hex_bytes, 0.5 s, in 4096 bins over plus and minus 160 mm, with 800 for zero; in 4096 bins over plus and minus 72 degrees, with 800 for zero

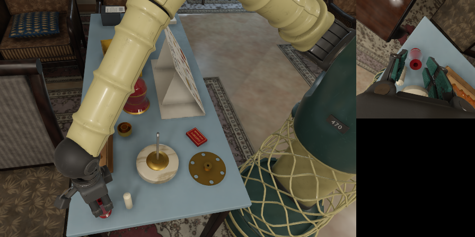R -172 650 247, 0 100 0, -55 0 83, 48. Base. Camera 747, 6 76 65, 100 -7 0

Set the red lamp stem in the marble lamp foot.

800800883800800800913800800800
